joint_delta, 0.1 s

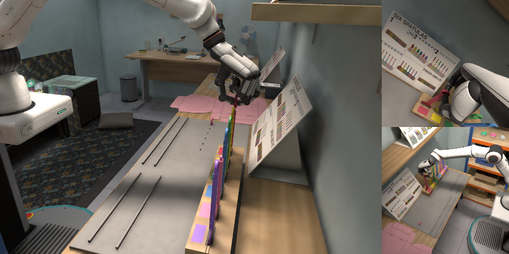R joints -5 39 71 -17 41 2, 839 71 1038, -4 2 -100, 100 -5 -4, 0, tips 24 53 155, 26 78 157, 9 64 89, -15 61 80, -32 59 72. Torso joints 567. Base. Camera 864 -710 1315, -19 89 -42, 98 22 3

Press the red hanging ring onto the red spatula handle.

R501501500503498499501t501509496i502491495m500501501r500500500l501500500 B500500500
